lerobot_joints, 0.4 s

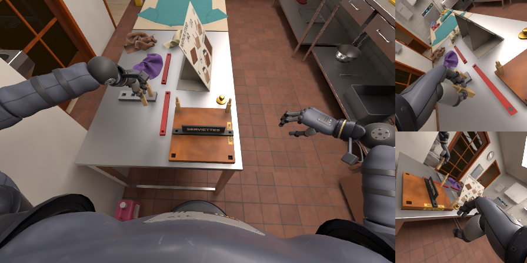R joints -7 36 18 110 89 -72 -55, 449 -298 173, 25 33 -91, 54 73 42, 34, tips 15 22 125, 24 71 126, 6 72 125, -10 40 66, -21 39 60. L joints 63 61 -74 110 46 -62 54, 558 276 186, 0 0 -100, -100 2 0, 9, tips 16 -36 124, 24 -58 124, 5 -62 126, -10 -42 56, -22 -42 51. Torso joints 801. Base. Head 5 60. Camera 116 6 675, 50 4 -87, 9 -100 0
{"right_j1.pos": -6.8, "right_j2.pos": 35.9, "right_j3.pos": 17.9, "right_j4.pos": 109.7, "right_j5.pos": 88.5, "right_j6.pos": -71.6, "right_j7.pos": -54.8, "right_grip.pos": 36, "right_thumb_x.pos": 14.8, "right_thumb_y.pos": 22.1, "right_thumb_z.pos": 124.5, "right_index_x.pos": 23.9, "right_index_y.pos": 71.3, "right_index_z.pos": 125.7, "right_middle_x.pos": 6.4, "right_middle_y.pos": 71.6, "right_middle_z.pos": 125.0, "right_ring_x.pos": -10.0, "right_ring_y.pos": 40.2, "right_ring_z.pos": 65.9, "right_little_x.pos": -21.2, "right_little_y.pos": 38.6, "right_little_z.pos": 59.6, "left_j1.pos": 62.8, "left_j2.pos": 61.3, "left_j3.pos": -74.3, "left_j4.pos": 109.6, "left_j5.pos": 45.9, "left_j6.pos": -61.9, "left_j7.pos": 54.4, "left_grip.pos": 9, "left_thumb_x.pos": 16.1, "left_thumb_y.pos": -36.2, "left_thumb_z.pos": 123.7, "left_index_x.pos": 23.5, "left_index_y.pos": -57.7, "left_index_z.pos": 124.1, "left_middle_x.pos": 5.3, "left_middle_y.pos": -62.1, "left_middle_z.pos": 125.5, "left_ring_x.pos": -10.4, "left_ring_y.pos": -42.4, "left_ring_z.pos": 56.0, "left_little_x.pos": -22.1, "left_little_y.pos": -42.3, "left_little_z.pos": 50.8, "t1.pos": 801.0, "forward.pos": 0.0, "left.pos": 0.0, "turn_left.pos": 0.0, "pan.pos": 5.0, "tilt.pos": 60.0}

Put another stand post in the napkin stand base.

{"right_j1.pos": -6.9, "right_j2.pos": 35.9, "right_j3.pos": 18.0, "right_j4.pos": 109.8, "right_j5.pos": 88.5, "right_j6.pos": -71.6, "right_j7.pos": -54.9, "right_grip.pos": 36, "right_thumb_x.pos": 14.7, "right_thumb_y.pos": 22.2, "right_thumb_z.pos": 124.5, "right_index_x.pos": 23.9, "right_index_y.pos": 72.1, "right_index_z.pos": 125.3, "right_middle_x.pos": 6.4, "right_middle_y.pos": 71.6, "right_middle_z.pos": 125.0, "right_ring_x.pos": -10.0, "right_ring_y.pos": 40.3, "right_ring_z.pos": 65.2, "right_little_x.pos": -21.0, "right_little_y.pos": 38.7, "right_little_z.pos": 59.6, "left_j1.pos": 60.8, "left_j2.pos": 55.5, "left_j3.pos": -75.0, "left_j4.pos": 121.8, "left_j5.pos": 38.0, "left_j6.pos": -73.7, "left_j7.pos": 66.5, "left_grip.pos": 0, "left_thumb_x.pos": 14.8, "left_thumb_y.pos": -46.6, "left_thumb_z.pos": 120.0, "left_index_x.pos": 23.1, "left_index_y.pos": -56.0, "left_index_z.pos": 123.5, "left_middle_x.pos": 5.3, "left_middle_y.pos": -52.1, "left_middle_z.pos": 120.5, "left_ring_x.pos": -10.6, "left_ring_y.pos": -42.6, "left_ring_z.pos": 55.8, "left_little_x.pos": -21.7, "left_little_y.pos": -42.3, "left_little_z.pos": 50.7, "t1.pos": 801.1, "forward.pos": 0.0, "left.pos": 0.0, "turn_left.pos": 0.0, "pan.pos": 5.1, "tilt.pos": 60.0}
